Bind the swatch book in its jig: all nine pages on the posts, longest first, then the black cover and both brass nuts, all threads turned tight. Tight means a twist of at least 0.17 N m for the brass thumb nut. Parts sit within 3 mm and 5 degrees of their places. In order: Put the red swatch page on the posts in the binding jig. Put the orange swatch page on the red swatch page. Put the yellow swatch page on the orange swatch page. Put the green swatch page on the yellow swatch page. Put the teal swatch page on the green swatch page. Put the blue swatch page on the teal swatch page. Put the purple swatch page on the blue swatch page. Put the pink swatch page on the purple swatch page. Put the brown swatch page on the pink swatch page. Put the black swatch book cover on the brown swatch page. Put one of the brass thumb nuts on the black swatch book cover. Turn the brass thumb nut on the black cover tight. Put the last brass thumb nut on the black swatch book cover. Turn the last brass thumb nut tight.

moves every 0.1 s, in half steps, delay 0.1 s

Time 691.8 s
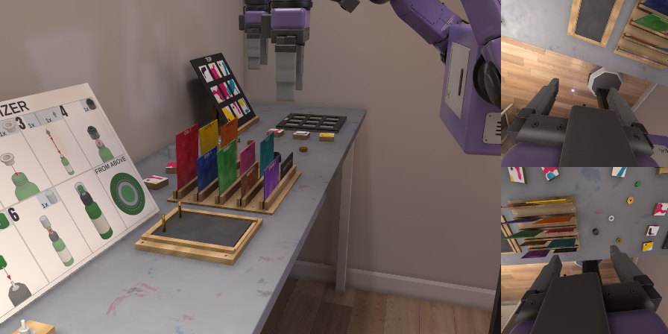C518 R504531558500600500522500597094e585481576 L513529444500600500523500597094e588462479

hold
R500494500 L500494500
R500480500e500482500 L500480500e500482500
R500462500e500464500 L500462500e500464500
R500444500e500448500 L500444500e502446499
R502434499e500442500 L502434499e502440499
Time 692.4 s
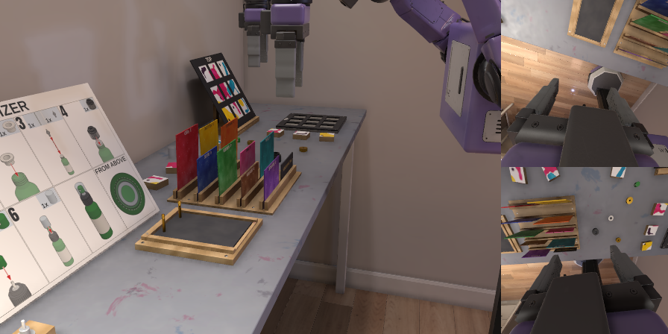C518 R503528558500600500522500597094e585477576 L512526444500600500523500597094e588458479

R502434499e499442498 L502434499e502440499
R500442500e500442500 L502444499e500442500
R500462500e501450502 L500462500e499452503
hold
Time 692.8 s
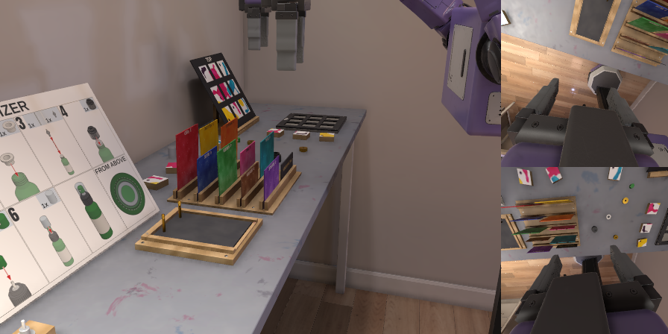C518 R504518558500600500522500597094e585468576 L513516444500600500523500597094e588448479

R500494500
hold
hold
hold
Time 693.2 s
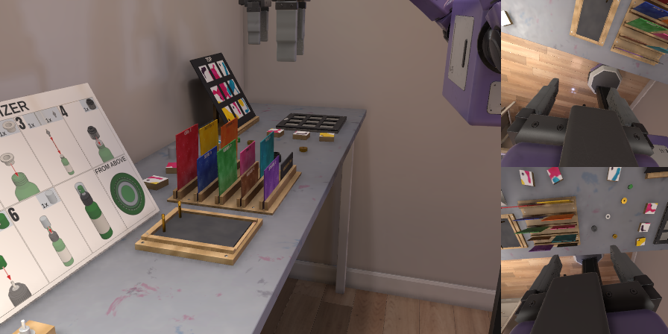C518 R504517558500600500522500597094e585466577 L513514444500600500523500597094e588447479

hold
B500500502
B499500508
B498500518
B497500528
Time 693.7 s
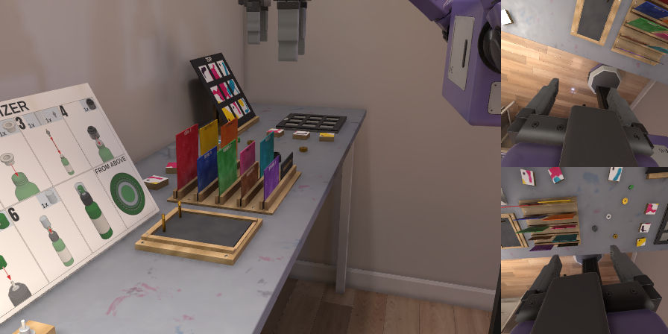C518 R503517555500600500520500598094e584466575 L514514442500600500521500598094e589447478

B496500537
R500498496 L502500495 B494500545
L503500497 B493500552
R501500497 B493500559
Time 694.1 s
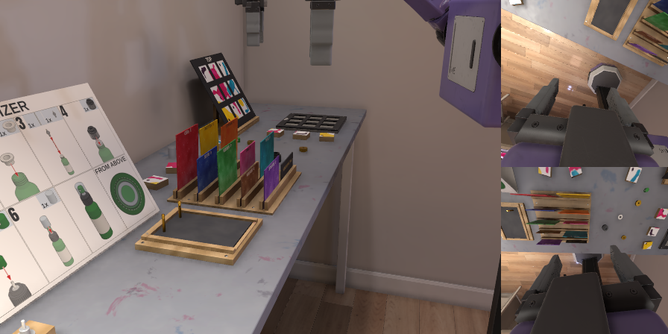C518 R501517537500600500509500600094e580466567 L526514426500600500509500600094e596447471

B493500566
R501500497 B492499573
L501500497 B491499577
B490499581
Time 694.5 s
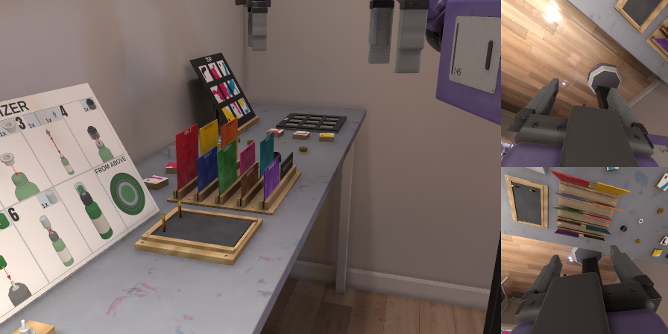C518 R502517507500600500489500599094e573466552 L549514403500600500489500599094e608447462

R504498498 B490499584
B490499587
L503498501 B490499588
B489499588
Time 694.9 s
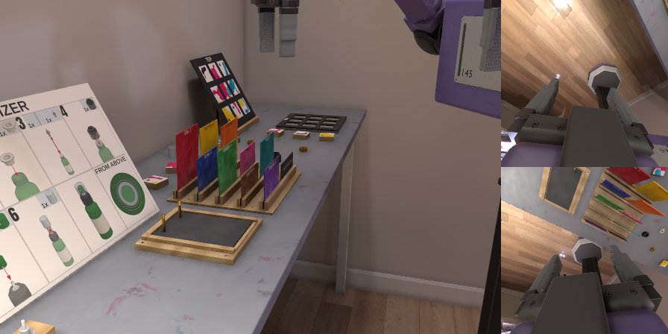C518 R513517472500600500465500594094e571466533 L583514382500600500465500594094e626447454

B489499588
B490499586
B491499583
B491499579
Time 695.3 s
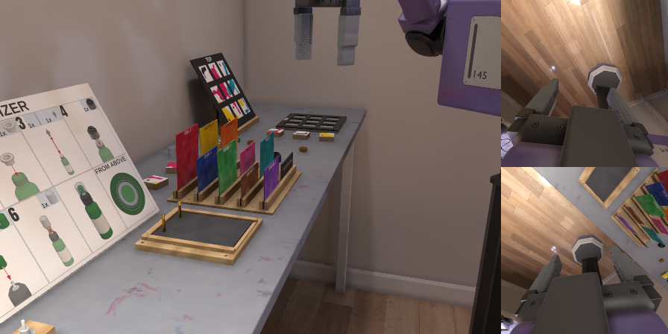C518 R531516441500600500443500582094e572466514 L622514371500600500443500582094e646447450

B491499575
B491499570
B492499564
B493500556
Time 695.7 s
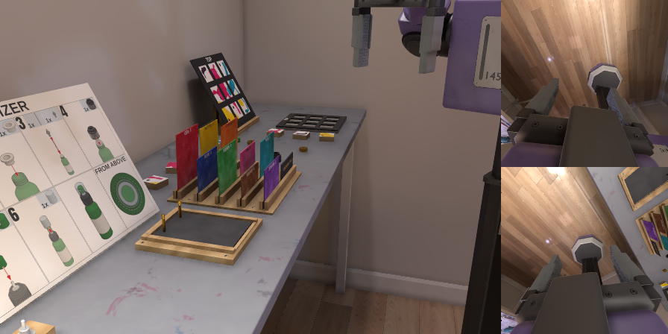C518 R552517419500600500428500569094e577466499 L654514368500600500428500569094e662447451

L496500502 B495500549
R496500502 B496500541
L494500500 B496500533
R496500502 B497500524
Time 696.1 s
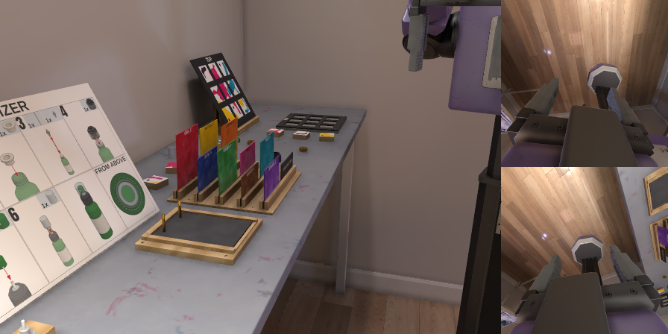C518 R566517408500600500420500560094e582466490 L674514370500600500420500560094e672447453

B498500515
R497498503 L496498502 B500500507
B506500501
B516500499
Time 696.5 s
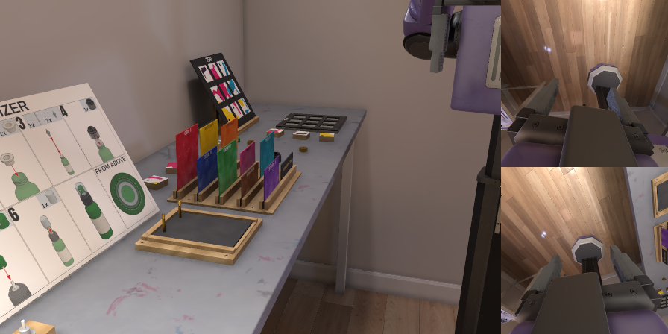C518 R569516406500600500418500558094e582466488 L678514371500600500418500558094e673447453

B528500499
B539500500
R494506492 B548500501
B556500501
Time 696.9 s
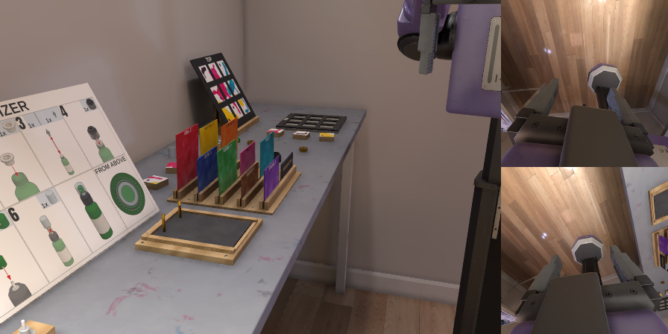C518 R560516394500600500418500558094e574466476 L669514359500600500419500558094e665447442

B562500501
B567500500
B570500500
B571500500
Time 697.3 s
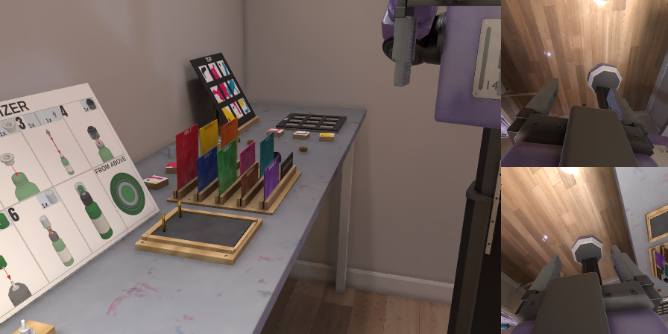C518 R545516372500600500418500558094e559466455 L653514337500600500419500558094e649447420

B570500500
B567500500
B563500500
B557500500
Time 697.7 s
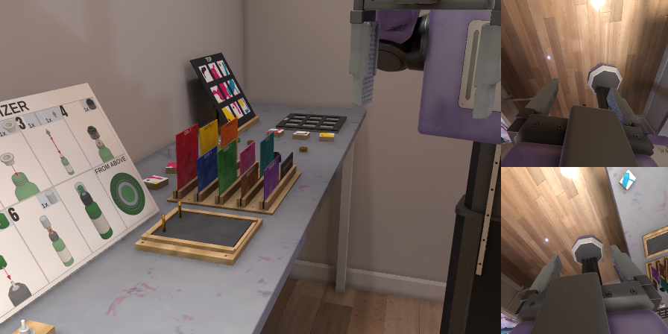C518 R529517349500600500418500558094e543466432 L637514314500600500418500558094e633447398

B548500500
B539500500
B528500500
B517500500
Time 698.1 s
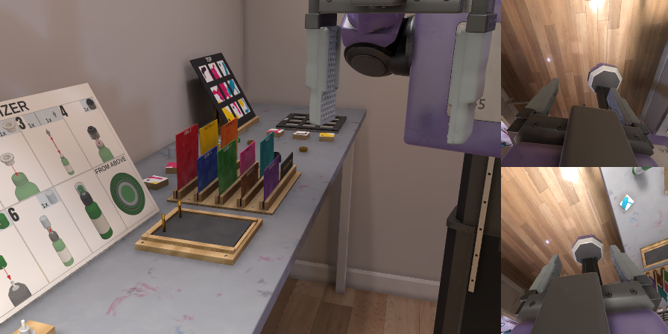C518 R518517335500600500418500558094e533466418 L627514300500600500418500558094e624447384

B507500499
B501500493
B499500482
B499500469
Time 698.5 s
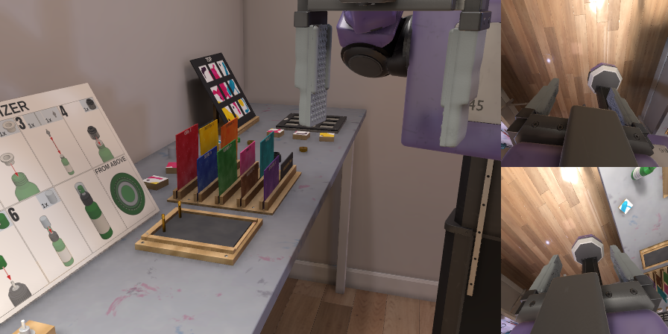C518 R517516336500600500419500559094e531466419 L625514299500600500420500559094e622447382

R494502502 L494500500 B500500458
B500500448
R494500502 L494500500 B500500439
B500500432
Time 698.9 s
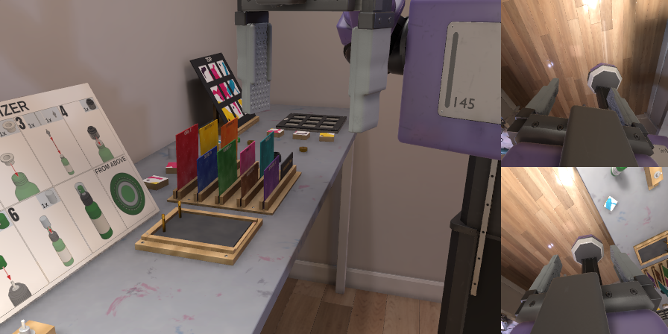C518 R501517351500600500428500570094e528466430 L603514299500600500428500570094e612447382

R500496504 B500500426
L499498503 B500500421
B500500416
B500500415
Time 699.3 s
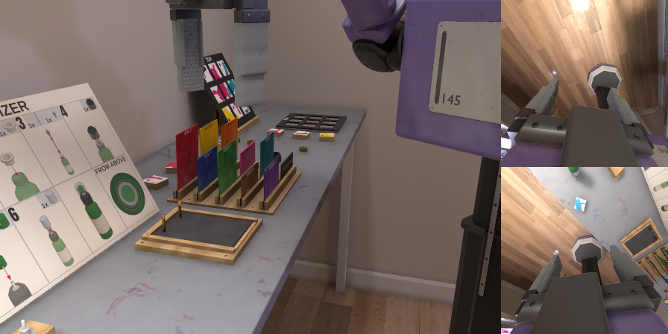C518 R482516378500600500445500584094e526466450 L570514305500600500445500584094e597447384

R499500503 B500500415
B500500417
B500500419
B500500424
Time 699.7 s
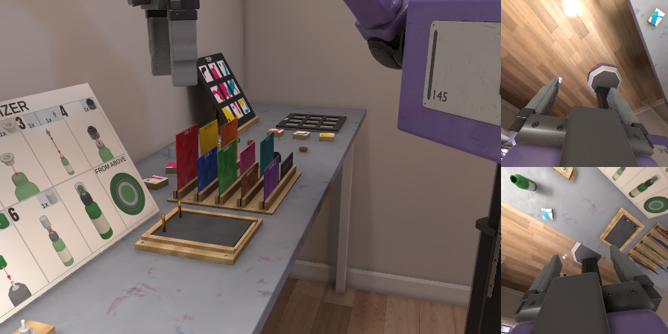C518 R469516411500600500467500594094e528466470 L537514319500600500467500594094e582447389

B500500431
R501500497 B500500439
B500500448
L503500497 B500500458
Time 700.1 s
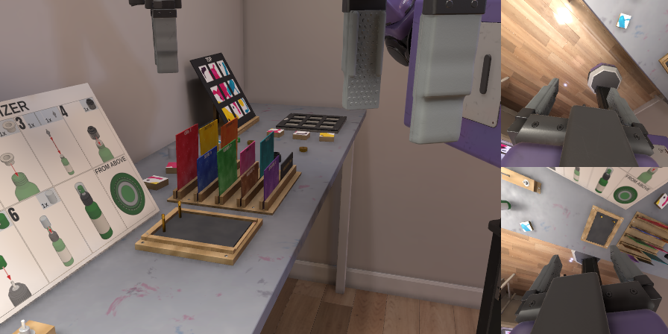C518 R464517437500600500484500599094e533466485 L515514335500600500484500599094e572447396

B500500469
R500500496 B500500480
R500500496 L503500497 B500500491
R502500495 L503500497
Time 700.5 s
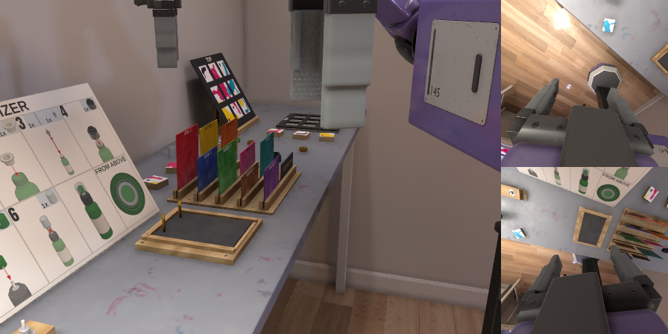C518 R464517447500600500491500600094e536466490 L508514341500600500491500600094e569447398

hold
hold
R500498500
hold
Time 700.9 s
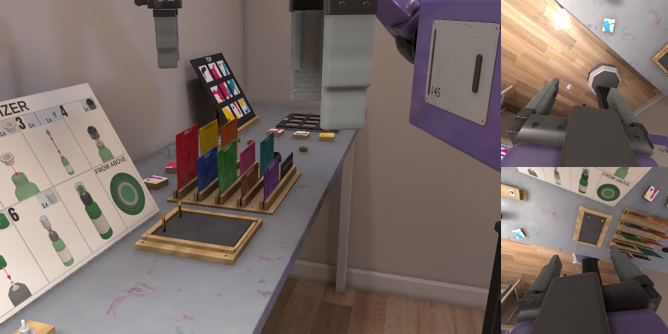C518 R464516446500600500490500600094e536466490 L509514341500600500491500600094e569447398

hold
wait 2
R501500502
R500506511501494497500
R499518529500486494500e487504525
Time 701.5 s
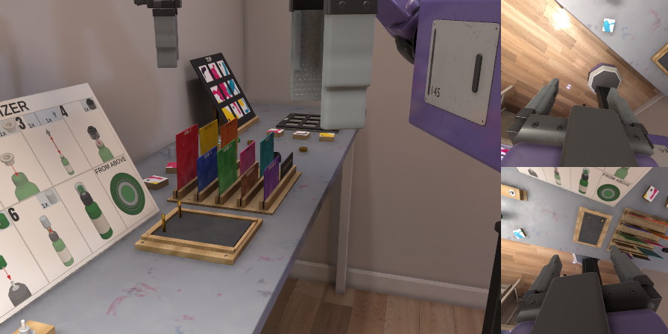C518 R464516446500600500490500600094e536466490 L509514341500600500491500600094e569447398

R499534550499476487500e477510549
R499550572498464484500e469518571
R501560591496450480500e463528593
R502566605494438481500e462538611
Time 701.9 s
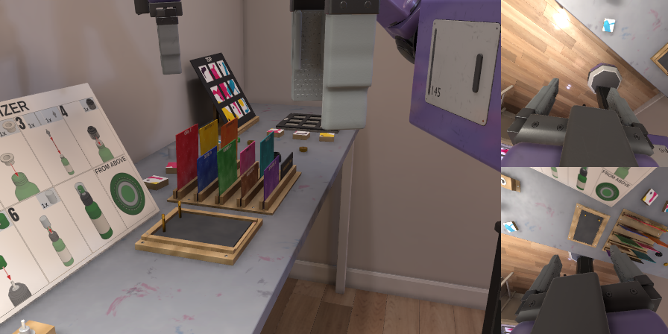C518 R464522454506600500477501597094e532468499 L509514341500600500491500600094e569447398

R503566618491430484500e464546627
R503564627487424490500e473552639
R501556632485422495500e484562645
R497548638486424504500e498568646
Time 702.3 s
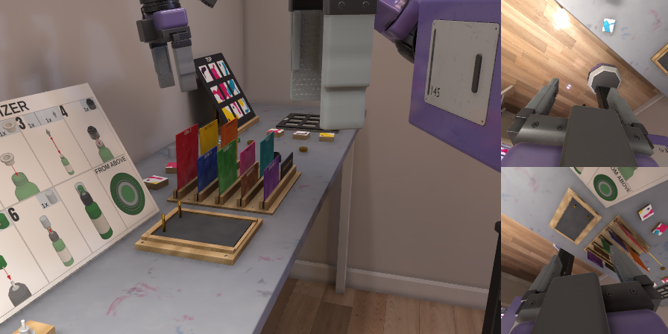C518 R464532472515599499443509581094e527476520 L508514341500600500491500600094e569447398

R493536639489428509500e511572641
R488526639492436516500e521570630
R488516633495444519500e531564617
R490508621500454520500e534554597
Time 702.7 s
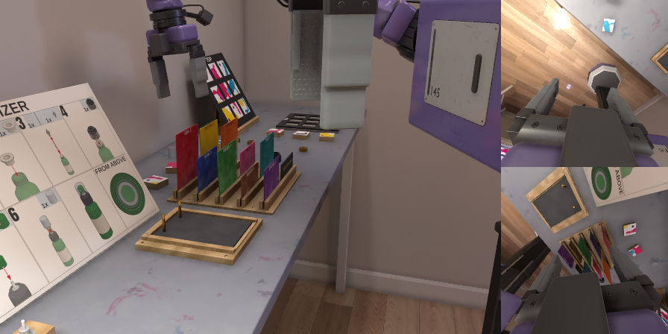C518 R463538493511599498415510552094e529487542 L508514341500600500491500600094e569447398

R492502605503466518500e534542577
R494498580504476514500e527530554
R497498549504486509500e518520534
R499500524
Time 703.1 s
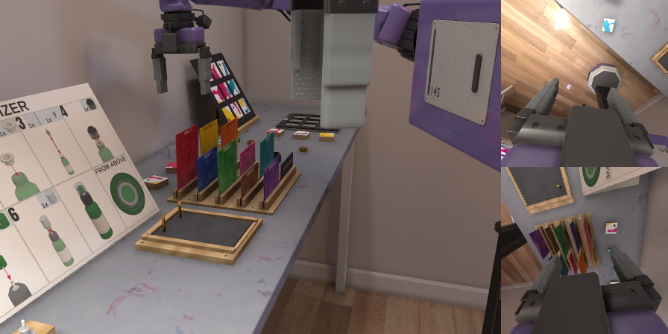C518 R462539510501600499406501535094e534493552 L509514341500600500491500600094e569447398

R499500507
hold
hold
hold
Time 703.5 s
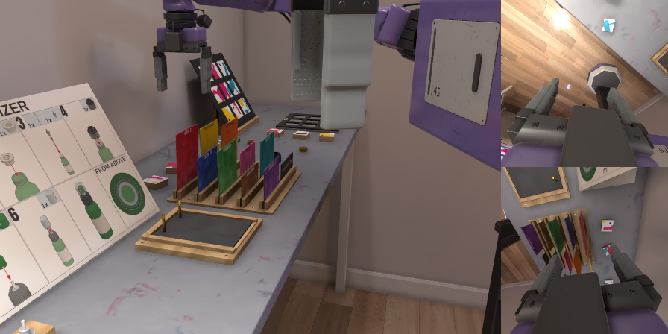C518 R461539512500600500406500533094e534493553 L509514341500600500491500600094e569447398

hold
L499502503
L490510508498498496500
L480524519498496490500e485508495
L465540536496494484500e474514494
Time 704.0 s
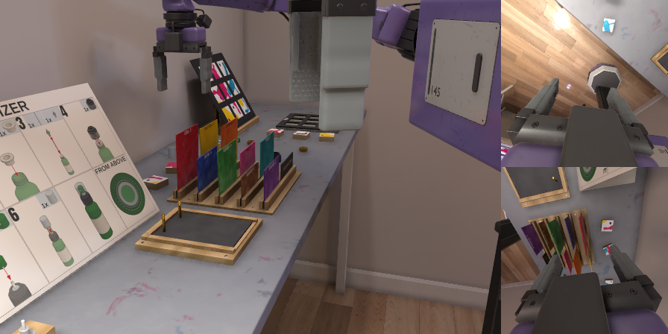C518 R462539512500600500406500533094e534493553 L508515342502600500490501599094e568447398

L451556553493490479500e465520489
R500500500 L439574571491488478500e454528489
L430590592488486477500e445534488
L424602614484484478500e439542489
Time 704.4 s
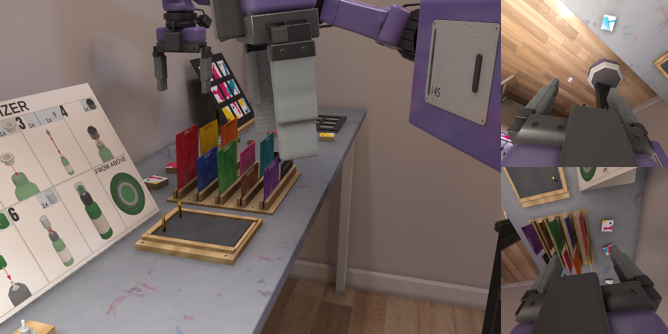C518 R462539512500600500406500533094e534494553 L499526352514599496484507599094e561451396

L422612636483480481500e434550486
L422616656486478486500e431558485
L426616676489474494500e431564485
L432610691492468501500e433568485
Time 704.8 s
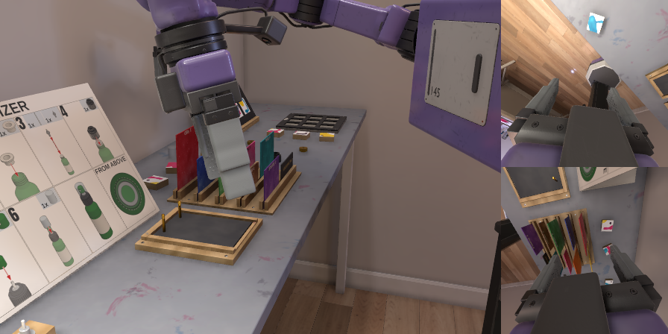C518 R462539512500600500406500533094e534494553 L487544374524596489475517595094e550460395

L439598703496462506500e436572486
L445582707503454512500e439574484
L453562704510448513500e446576484
L456544691515440515500e453576485
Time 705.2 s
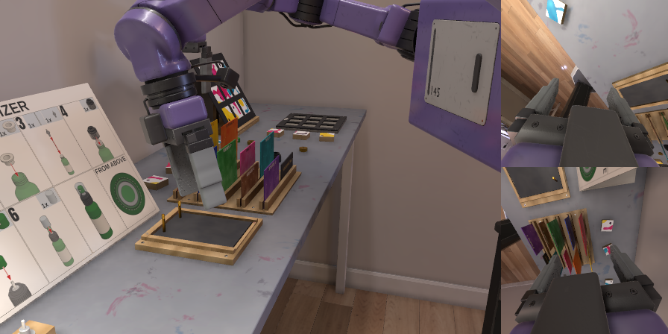C518 R462539512500600500406500533094e534493553 L477558406523597493454517587094e540472393

L458524675519436514500e459574485
L460508653522432510500e465570484
L460496629525430507500e472562484
L462490602523432503500e477556486
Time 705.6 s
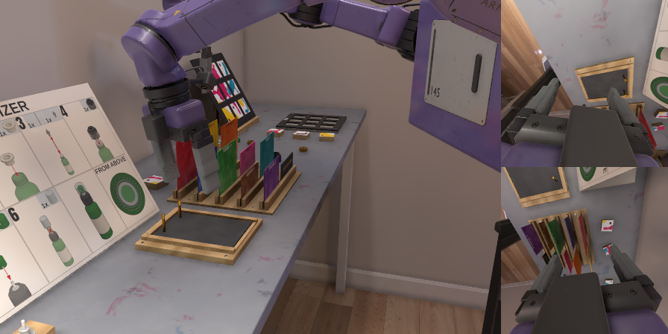C518 R462539512500600500406500533094e534493553 L471561432516598510425506566094e534483391

L465486577522438502500e481546486
L469486556519448499500e486540488
L475486539516458498500e488530492
L482490525510470498500e493522494
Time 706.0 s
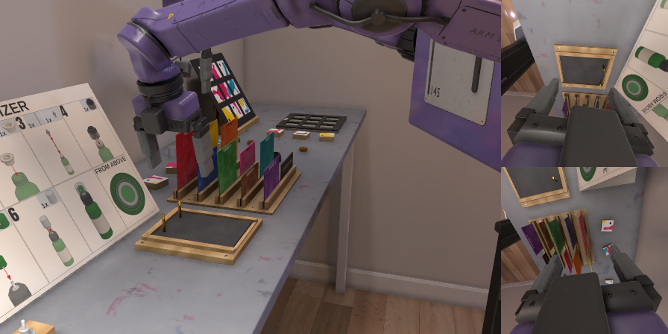C518 R462539512500600500406500533094e534494553 L466559443511596524409501541094e532490389

L488494514
hold
L499498503502498499500
hold
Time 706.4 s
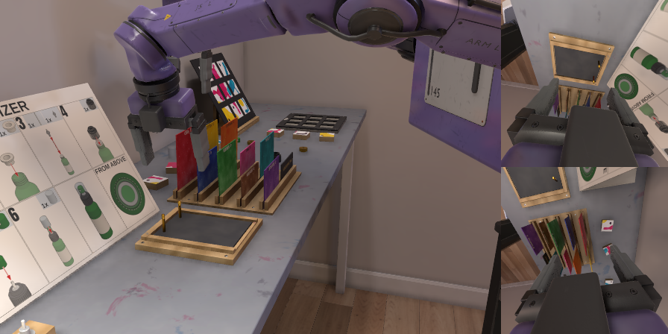C518 R462539512500600500406500533094e534494553 L464558445510596527406500534094e531492389

hold
hold
R502524499500500500460 L500500500500500500460
R502548499500500500460 L500500500500500500460
R502566499500500500460 L500500500500500500460
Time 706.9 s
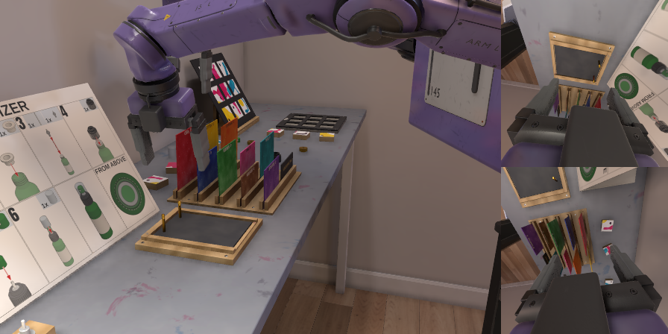C518 R462540512500600500406500533067e534495553 L465558445510596528406500534076e531492389

R500570500500500500472 L500500500500500500460
R500558500 L500500500500500500460
R500548500 L502500499500500500478
R500534500498500501500
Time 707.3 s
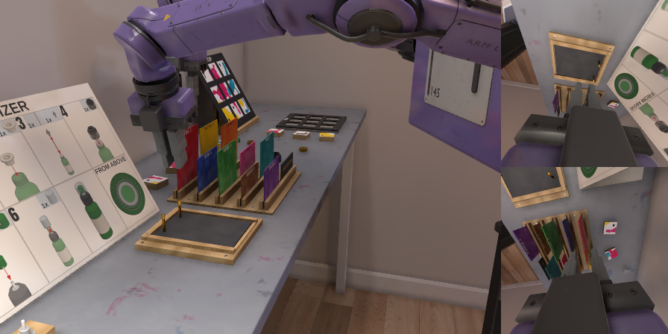C518 R462550512500600500406500533026e534498554 L464558445510596528406500534000e531492389

R500526500
R500516500
R500508500
hold
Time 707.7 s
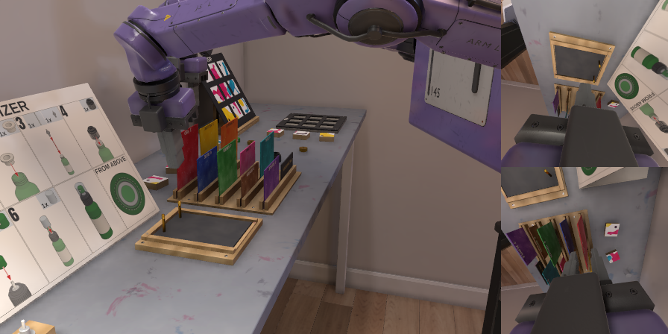C518 R462554512500600500406500533026e534499554 L465558445510596528406500534000e531492389

hold
hold
R500518500
R500536500
R498552501e496524502
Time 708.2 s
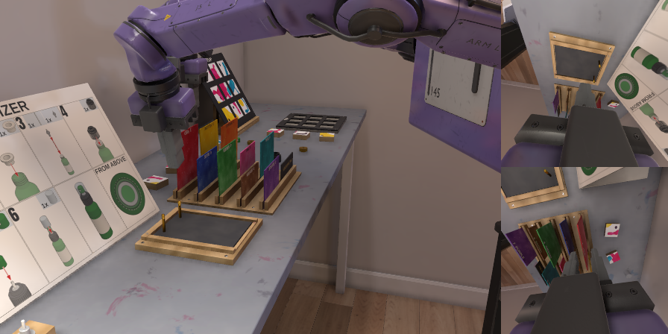C518 R462556512500600499406500533026e534500554 L465558445510596528406500534000e531492389

R498554501e496526502
R500538500
R500522500
hold
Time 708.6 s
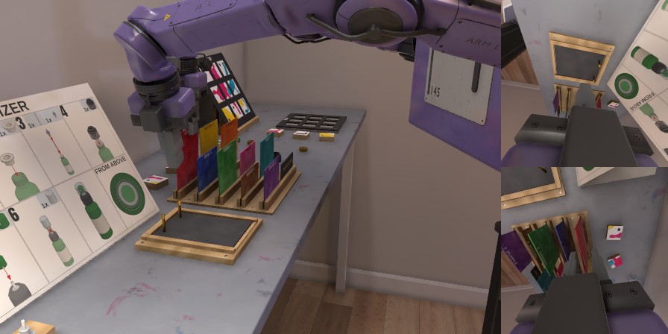C518 R461563512500600500406500533026e534503555 L465558445510596528406500534000e531492389

R501502497500500500474
hold
hold
R500498500
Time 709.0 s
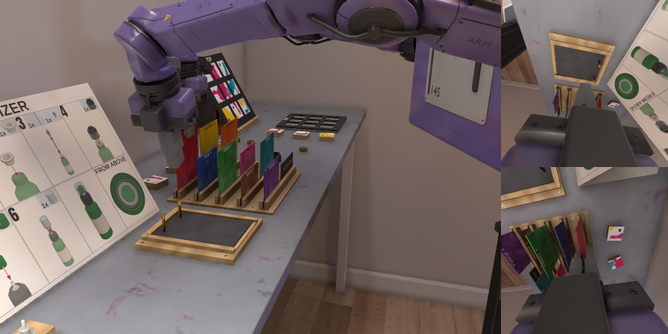C518 R461564512500600500406500533001e533503555 L465558445510596528406500534000e531492389

hold
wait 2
R500476500501500502500
R501450497502500504500
R505424491502500516500
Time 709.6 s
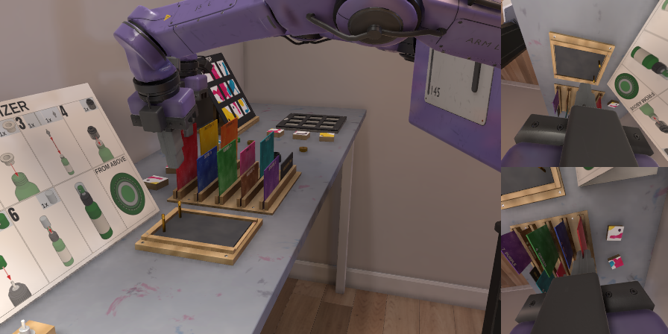C518 R461561512500600500406500533001e534502555 L465558445510596528406500534000e531492389

R508414484504500531500
R510418468504498542500e536480535
R513430453503498549500
R513452438504496550500
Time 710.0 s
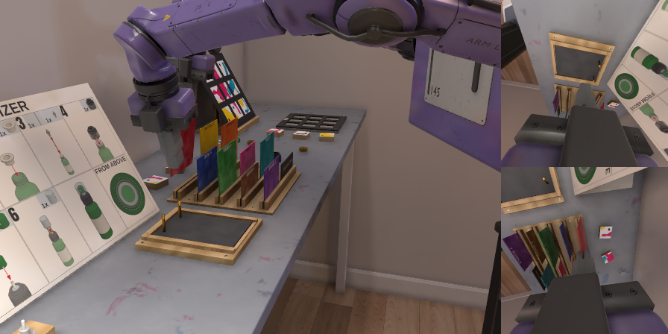C518 R463549508481598502407481533001e539498559 L465558445510596528406500534000e531492389

R515470427502496551500
R518488419504494550500
R521502415505494550500e497506499 L499500498
R526512416509496548500e487506490
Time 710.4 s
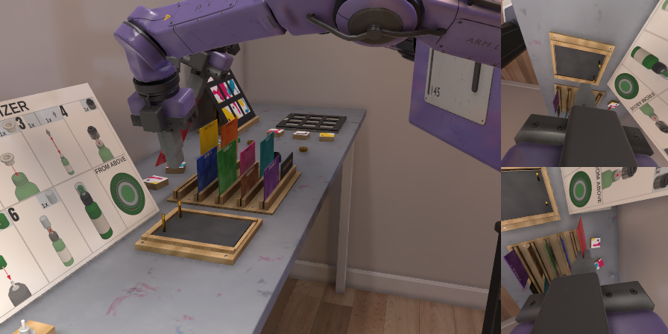C518 R465545496454589503416455530001e541498561 L465558445510596528406500534000e531492389

R529520414512498549500e471508473
R534528415515500548500
R537532413517500547500
R539536412521504545500
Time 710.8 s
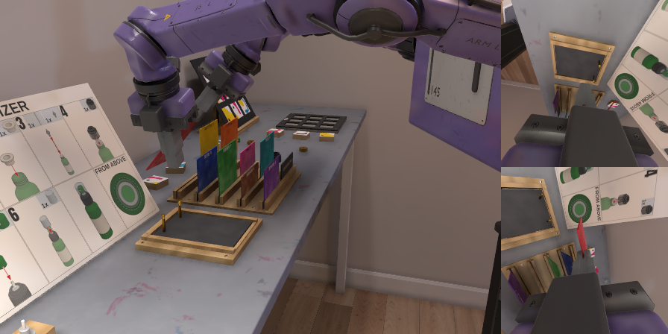C518 R470549483433573510430433525001e535498556 L465558445510596528406500534000e531492389

R542540413521506545500e427504392
R544546413523508545500e423512367 L500500500
R546552412523510545500e426526349
R545558410523512545500
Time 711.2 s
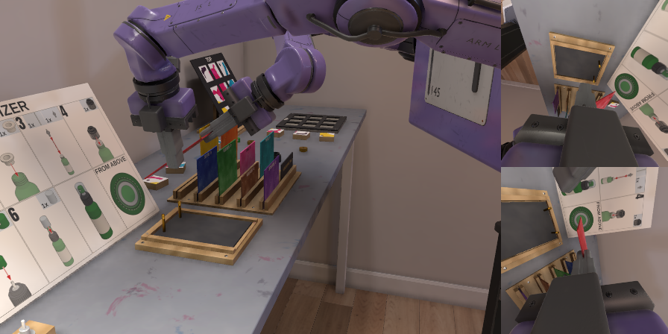C518 R477556469418553521449416517001e523499537 L465558445510596528406500534000e531492389

R544560408520512544500
R540558414516510539500
R534554425513506531500e490518340
R525546444510504524500e503500362
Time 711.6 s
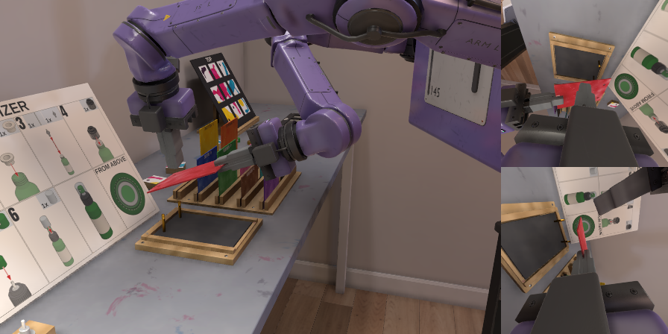C518 R483566456410532531470405511001e517505509 L464558445510596528406500534000e531492389

R517538463507502517500e510488394
R509530479e510490431
R504524490e506502463
R500520496
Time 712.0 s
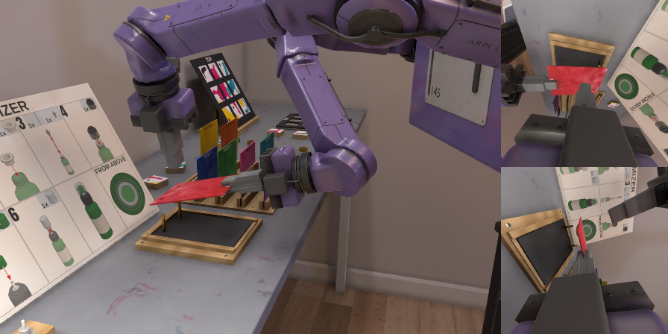C518 R485571451408524532477403508001e519504495 L465558445510596528406500534000e531492389

R501516497
R502514499
R502512499
hold
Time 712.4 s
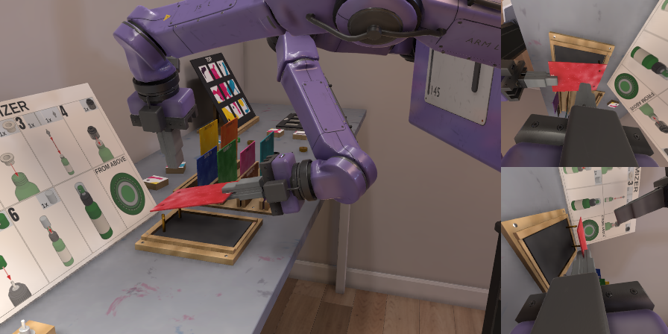C518 R485574450409525532477403508001e519505494 L465558445510596528406500534000e531492389

hold
hold
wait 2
R500504500
R501508502
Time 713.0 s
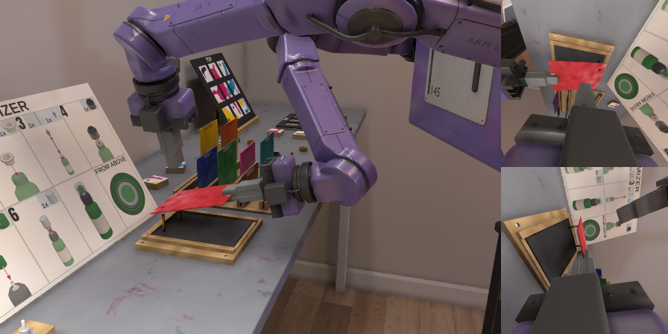C518 R485574450409525532477403508001e519506494 L465558445510596528406500534000e531492389

R501512502
R501514502
R500514500
R500514500
